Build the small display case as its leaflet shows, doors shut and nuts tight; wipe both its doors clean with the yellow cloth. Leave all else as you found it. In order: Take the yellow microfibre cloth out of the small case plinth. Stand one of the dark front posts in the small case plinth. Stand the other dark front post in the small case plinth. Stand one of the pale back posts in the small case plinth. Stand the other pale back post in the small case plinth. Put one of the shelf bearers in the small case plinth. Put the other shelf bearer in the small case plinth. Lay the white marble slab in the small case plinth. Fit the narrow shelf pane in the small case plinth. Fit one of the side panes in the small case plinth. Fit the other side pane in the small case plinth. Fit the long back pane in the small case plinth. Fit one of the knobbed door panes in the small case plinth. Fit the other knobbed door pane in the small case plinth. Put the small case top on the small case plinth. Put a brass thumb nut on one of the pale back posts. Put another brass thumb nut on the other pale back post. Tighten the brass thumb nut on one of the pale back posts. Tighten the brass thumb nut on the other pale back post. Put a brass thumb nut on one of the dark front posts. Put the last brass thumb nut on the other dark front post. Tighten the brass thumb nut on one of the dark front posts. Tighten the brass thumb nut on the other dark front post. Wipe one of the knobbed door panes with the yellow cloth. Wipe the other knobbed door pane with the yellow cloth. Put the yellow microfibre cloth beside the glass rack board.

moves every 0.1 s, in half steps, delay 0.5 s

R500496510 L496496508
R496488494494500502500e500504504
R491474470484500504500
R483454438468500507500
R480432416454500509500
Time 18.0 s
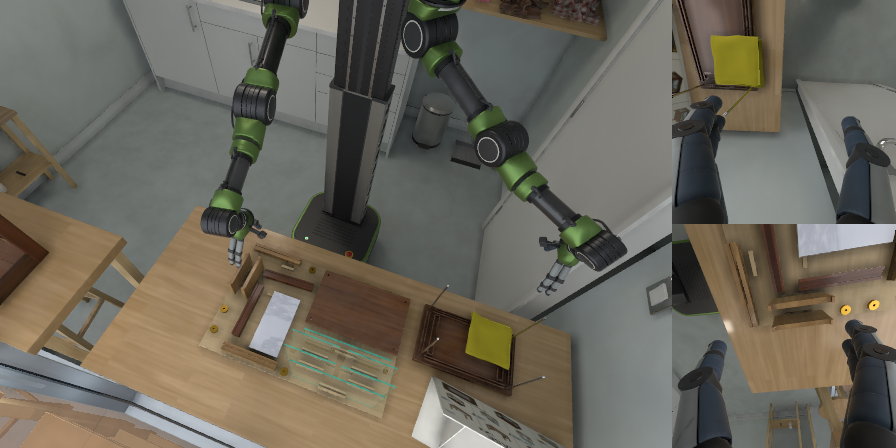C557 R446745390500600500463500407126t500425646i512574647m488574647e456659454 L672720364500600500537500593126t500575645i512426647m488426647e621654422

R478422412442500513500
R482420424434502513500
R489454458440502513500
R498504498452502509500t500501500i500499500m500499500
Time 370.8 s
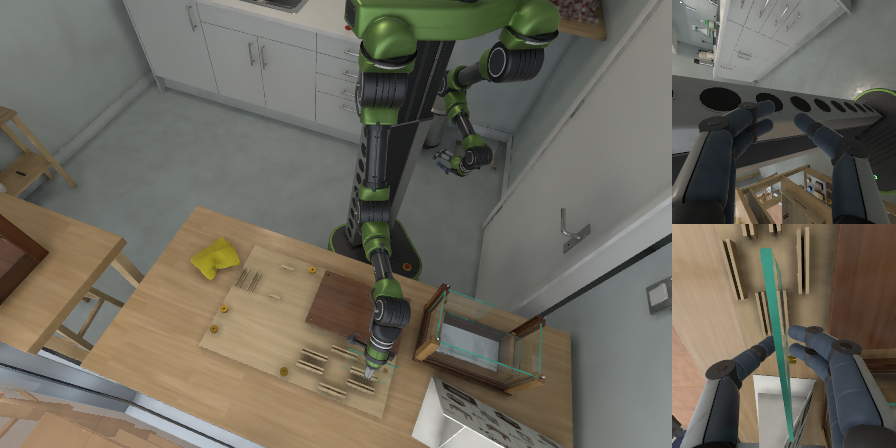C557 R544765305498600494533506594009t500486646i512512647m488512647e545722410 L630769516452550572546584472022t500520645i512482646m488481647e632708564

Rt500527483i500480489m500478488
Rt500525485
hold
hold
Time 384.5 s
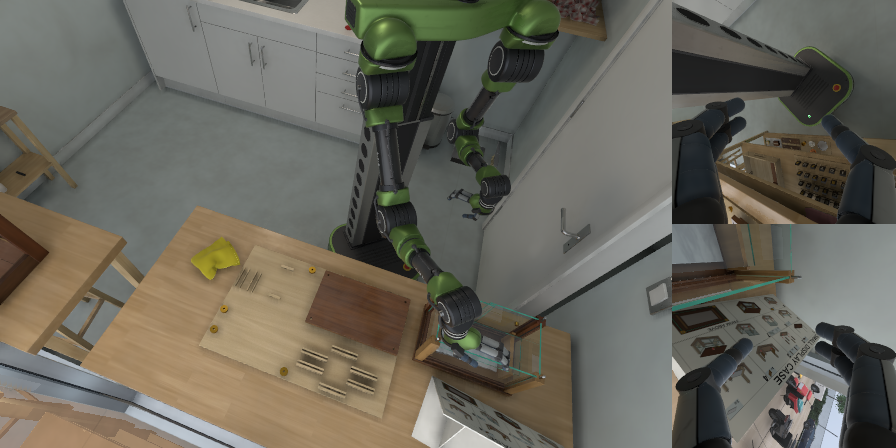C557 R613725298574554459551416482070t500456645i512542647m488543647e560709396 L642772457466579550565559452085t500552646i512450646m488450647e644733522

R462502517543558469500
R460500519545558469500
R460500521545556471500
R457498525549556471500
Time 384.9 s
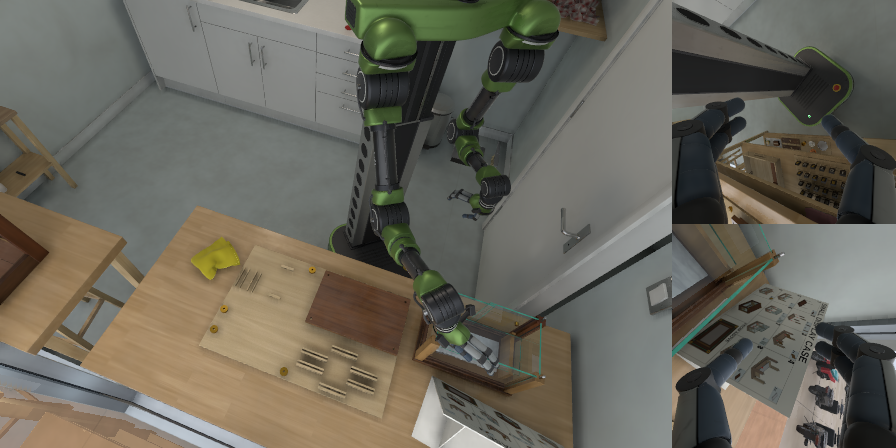C557 R607726299568550446522416451070t500456645i512542647m488543647e556713400 L642772457466579550565559452085t500552646i512450646m488450647e644733522

R455498527549554471500
R457496529549552471500
R459496531549548473500
R465496531542542477500
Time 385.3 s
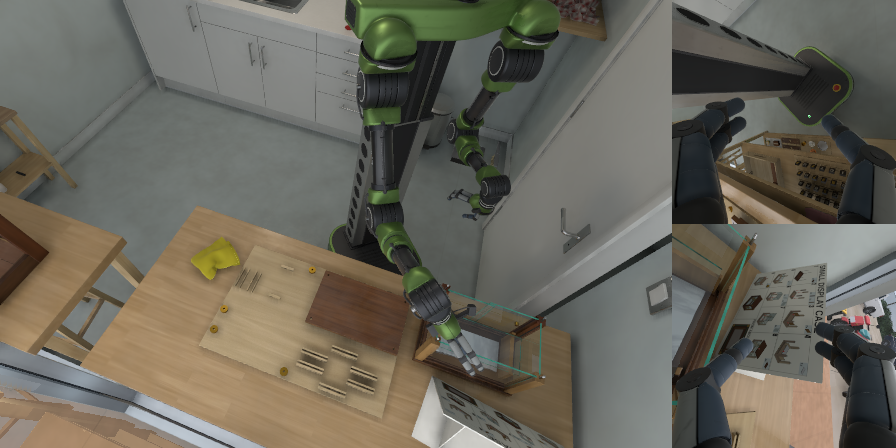C557 R601727301557553438489430430070t500456645i512542647m488543647e553716403 L642772457466579550565559452085t500552646i512450646m488450647e644733522

R473494527534532483500
R482496520522520488500
R492498512512510494500
hold
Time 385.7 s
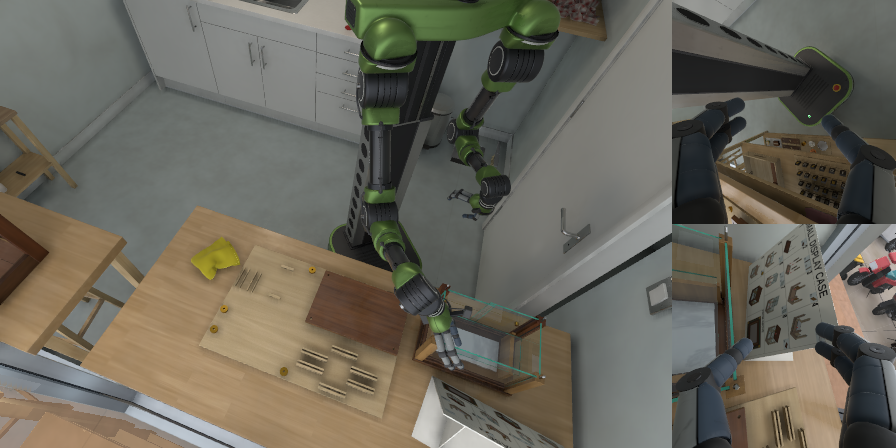C557 R594727305547562437457454422070t500456645i512542647m488543647e550718405 L642772457466579550565559452085t500552646i512450646m488450647e644733522

R500500502
R500498502
hold
hold
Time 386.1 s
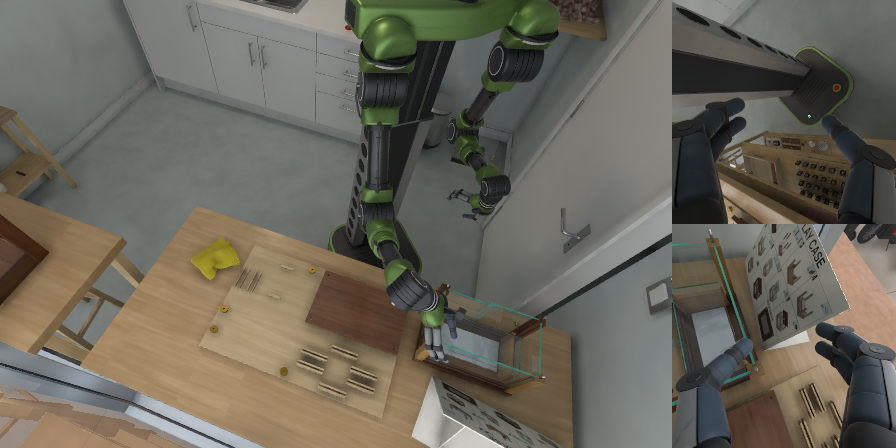C557 R589726309543569442440474425070t500456645i512542647m488543647e547719406 L642772457466579550565559452085t500552646i512450646m488450647e644733522

hold
L502498502
R502498502
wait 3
B500500499
B497500491
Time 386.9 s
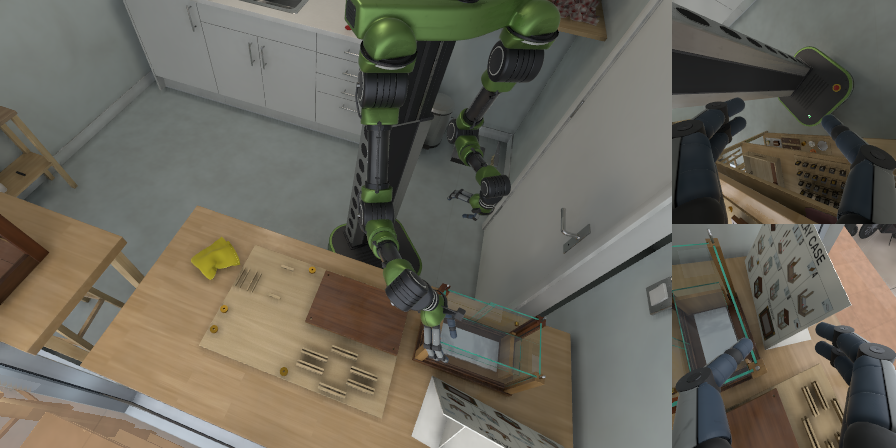C557 R589726309543570442439475425070t500456645i512542647m488543647e547719406 L642772457466579550565559452085t500552646i512450646m488450647e644733522

B491500476
B484500458
B479501445
L496498508 B476501436
R498496506 B475501433
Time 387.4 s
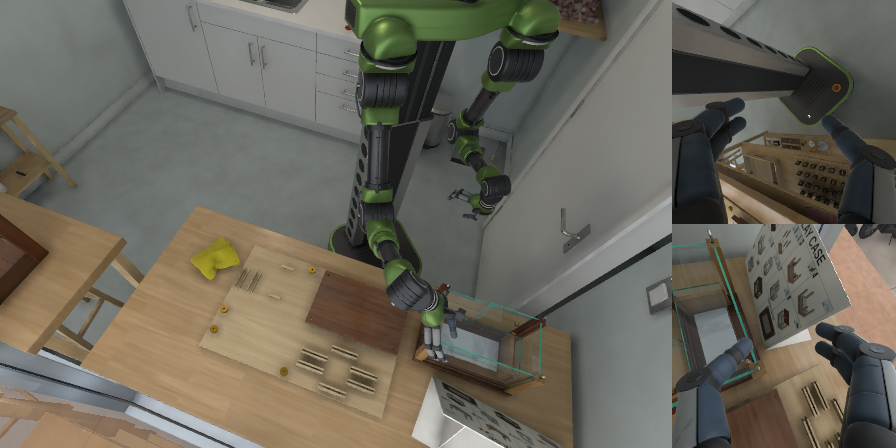C557 R589726309542570442439475425070t500456645i512542647m488543647e547719406 L643771457466579550565559452085t500552646i512450646m488450647e644733522

B476501436
B479501444
B484501456
B491501472
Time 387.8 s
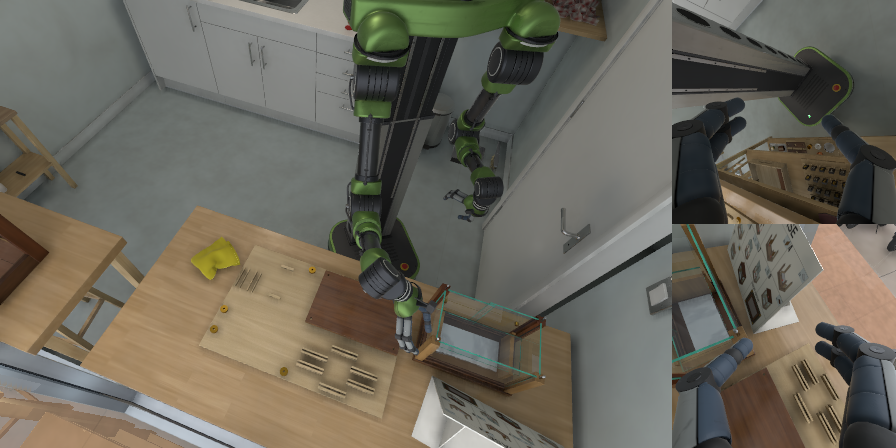C557 R567727315536570438431475432070t500456645i512542647m488543647e536720417 L636772456471579554559559445085t500552646i512450646m488450647e645733521

hold
hold
hold
hold
